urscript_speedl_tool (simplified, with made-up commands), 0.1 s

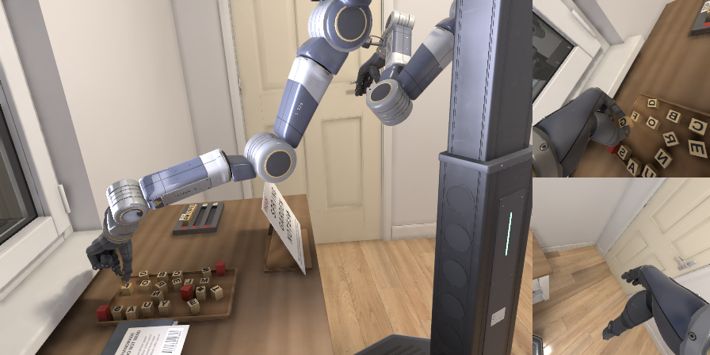R 327 216 1304, 0 100 0, -46 0 89, 96, tips 15 -12 123, 21 106 124, 4 106 125, -13 107 122, -28 104 102. L -382 475 752, -2 100 -1, 82 1 -58, 6, tips 15 -31 124, 16 -61 125, 6 -44 68, -10 -40 60, -21 -40 54. Base. Camera 550, -4 34 94, 99 10 0

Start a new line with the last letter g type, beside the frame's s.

right: speedl(in_tool([0.000, 0.000, 0.000, 0.00, 0.00, 0.00]), a=5)
right: rq_move(0)
right: set_thumb([0.000, 0.000, 0.000])
right: set_index([0.000, 0.000, 0.000])
right: set_middle([0.000, 0.000, 0.000])
right: set_ring([0.000, 0.000, 0.000])
right: set_little([0.000, 0.000, 0.000])
left: speedl(in_tool([0.254, -0.090, -0.027, 0.10, 0.01, -0.36]), a=5)
left: rq_move(255)
left: set_thumb([0.000, 0.000, 0.000])
left: set_index([0.000, 0.000, 0.000])
left: set_middle([0.000, 0.000, 0.000])
left: set_ring([0.000, 0.000, 0.000])
left: set_little([0.000, 0.000, 0.000])
set_base([0.000, 0.000, 0.00])
